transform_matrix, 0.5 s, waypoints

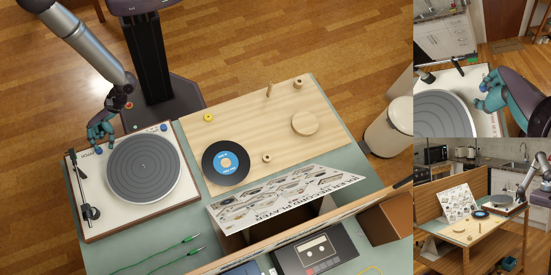R 499 -264 101, 67 -13 -73, -32 -94 -12, 20, tips 16 22 124, 15 71 125, 7 43 73, -10 41 65, -22 39 59. Base. Camera 1055 -77 1161, -40 13 -91, 33 94 0
matrix: 0.670 -0.318 0.671 0.499 -0.312 -0.941 -0.134 -0.264 0.674 -0.119 -0.729 0.101; gripper: 0.020; thumb: 0.016 0.022 0.124; index: 0.015 0.071 0.125; middle: 0.007 0.043 0.073; ring: -0.010 0.041 0.065; little: -0.022 0.039 0.059
base: 0.000 0.000 0.000

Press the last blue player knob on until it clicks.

matrix: 0.670 -0.316 0.671 0.496 -0.311 -0.941 -0.133 -0.263 0.674 -0.120 -0.729 0.081; gripper: 0.021; thumb: 0.015 0.022 0.124; middle: 0.007 0.044 0.073; little: -0.021 0.039 0.059
